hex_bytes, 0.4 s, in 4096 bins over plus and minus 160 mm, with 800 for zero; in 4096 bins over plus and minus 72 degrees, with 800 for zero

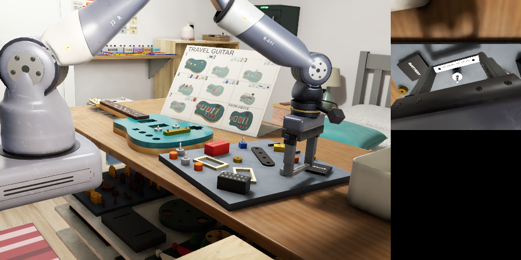R 254 299 828, 0 100 0, -68 0 -73, 88. Base. Camera 354, 1 26 97, 100 -4 0

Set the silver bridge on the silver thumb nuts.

4757DC63C8037FE82E45F800800800
